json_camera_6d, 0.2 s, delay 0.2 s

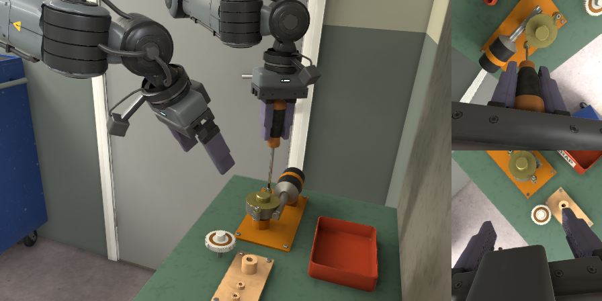R -33 3 643, 37 68 63, 61 34 -72, 94. L 96 -36 762, -4 91 40, -97 6 -24, 28. Base. Camera 461, 5 -92 -40
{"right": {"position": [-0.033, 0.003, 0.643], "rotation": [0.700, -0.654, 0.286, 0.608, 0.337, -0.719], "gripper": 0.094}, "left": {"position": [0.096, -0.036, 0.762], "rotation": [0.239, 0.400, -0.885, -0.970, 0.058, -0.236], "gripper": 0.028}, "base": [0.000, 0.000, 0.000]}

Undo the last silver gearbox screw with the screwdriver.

{"right": {"position": [-0.033, 0.003, 0.643], "rotation": [0.699, -0.656, 0.285, 0.609, 0.337, -0.718], "gripper": 0.094}, "left": {"position": [0.094, -0.034, 0.764], "rotation": [0.895, 0.213, -0.391, -0.444, 0.347, -0.826], "gripper": 0.000}, "base": [0.000, 0.000, 0.000]}
